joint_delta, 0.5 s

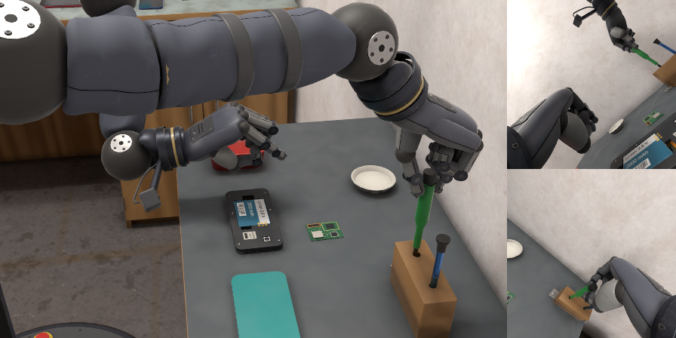R joints 56 39 -66 75 53 -48 18, 665 -229 1048, 2 0 -100, 95 31 2, 2, tips 15 35 124, 16 59 125, 6 45 63, -10 42 56, -22 42 51. L joints 21 -2 -86 60 -75 -90 107, 485 -37 961, 84 25 -49, -51 3 -86, 0, tips 21 -44 80, 18 -48 125, 6 -43 74, -10 -40 67, -22 -39 60. Torso joints 924. Base. Camera 509 -868 1489, -6 83 -56, 100 7 -1

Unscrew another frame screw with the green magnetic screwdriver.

R507537517623446414617498t504526489i505475488m500500500r500500500l500500500 L500500500501500500500500t500500499i500500500m500500500r500500500l500500500 B500500500
